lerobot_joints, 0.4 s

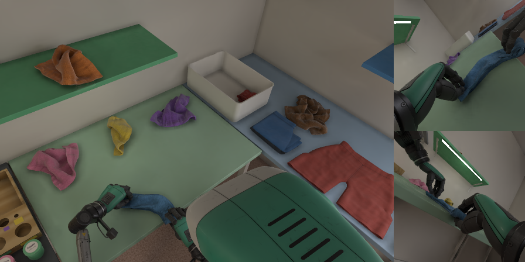R joints 42 35 -103 114 -67 -100 105, 400 -58 6, 85 -6 -53, 52 -4 85, 7, tips 16 40 121, 21 61 125, 4 63 125, -13 60 122, -28 61 110. L joints 34 20 -24 83 -95 60 116, 553 21 20, 15 -49 -86, -27 82 -51, 0, tips 15 -40 124, 21 -53 125, 4 -53 125, -13 -49 122, -28 -50 109. Torso joints 214. Base. Camera 9 265 1015, 48 -50 -72, -65 -75 9
{"right_j1.pos": 42.4, "right_j2.pos": 35.2, "right_j3.pos": -103.1, "right_j4.pos": 114.0, "right_j5.pos": -66.7, "right_j6.pos": -99.9, "right_j7.pos": 104.9, "right_grip.pos": 8, "right_thumb_x.pos": 15.7, "right_thumb_y.pos": 39.9, "right_thumb_z.pos": 121.3, "right_index_x.pos": 20.6, "right_index_y.pos": 61.2, "right_index_z.pos": 124.6, "right_middle_x.pos": 4.1, "right_middle_y.pos": 63.3, "right_middle_z.pos": 124.8, "right_ring_x.pos": -12.7, "right_ring_y.pos": 59.7, "right_ring_z.pos": 121.9, "right_little_x.pos": -27.6, "right_little_y.pos": 60.6, "right_little_z.pos": 109.5, "left_j1.pos": 34.3, "left_j2.pos": 19.8, "left_j3.pos": -24.5, "left_j4.pos": 83.3, "left_j5.pos": -95.2, "left_j6.pos": 59.5, "left_j7.pos": 116.3, "left_grip.pos": 0, "left_thumb_x.pos": 14.8, "left_thumb_y.pos": -39.5, "left_thumb_z.pos": 123.5, "left_index_x.pos": 21.4, "left_index_y.pos": -52.9, "left_index_z.pos": 125.0, "left_middle_x.pos": 4.0, "left_middle_y.pos": -53.2, "left_middle_z.pos": 124.7, "left_ring_x.pos": -12.6, "left_ring_y.pos": -48.5, "left_ring_z.pos": 121.9, "left_little_x.pos": -28.0, "left_little_y.pos": -50.1, "left_little_z.pos": 109.3, "t1.pos": 213.9, "forward.pos": 0.0, "left.pos": 0.0, "turn_left.pos": 0.0}

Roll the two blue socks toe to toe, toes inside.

{"right_j1.pos": 42.6, "right_j2.pos": 35.7, "right_j3.pos": -102.9, "right_j4.pos": 115.2, "right_j5.pos": -66.2, "right_j6.pos": -99.7, "right_j7.pos": 104.2, "right_grip.pos": 0, "right_thumb_x.pos": 16.3, "right_thumb_y.pos": 44.2, "right_thumb_z.pos": 119.7, "right_index_x.pos": 20.3, "right_index_y.pos": 55.4, "right_index_z.pos": 122.5, "right_middle_x.pos": 4.1, "right_middle_y.pos": 61.8, "right_middle_z.pos": 124.3, "right_ring_x.pos": -12.4, "right_ring_y.pos": 58.2, "right_ring_z.pos": 121.6, "right_little_x.pos": -27.6, "right_little_y.pos": 60.5, "right_little_z.pos": 109.5, "left_j1.pos": 34.3, "left_j2.pos": 19.7, "left_j3.pos": -24.4, "left_j4.pos": 83.2, "left_j5.pos": -95.2, "left_j6.pos": 59.5, "left_j7.pos": 116.3, "left_grip.pos": 0, "left_thumb_x.pos": 15.1, "left_thumb_y.pos": -37.8, "left_thumb_z.pos": 124.4, "left_index_x.pos": 21.4, "left_index_y.pos": -52.8, "left_index_z.pos": 124.9, "left_middle_x.pos": 4.0, "left_middle_y.pos": -53.1, "left_middle_z.pos": 124.7, "left_ring_x.pos": -12.6, "left_ring_y.pos": -48.5, "left_ring_z.pos": 121.9, "left_little_x.pos": -28.0, "left_little_y.pos": -50.0, "left_little_z.pos": 109.3, "t1.pos": 213.8, "forward.pos": 0.0, "left.pos": 0.0, "turn_left.pos": 0.0}
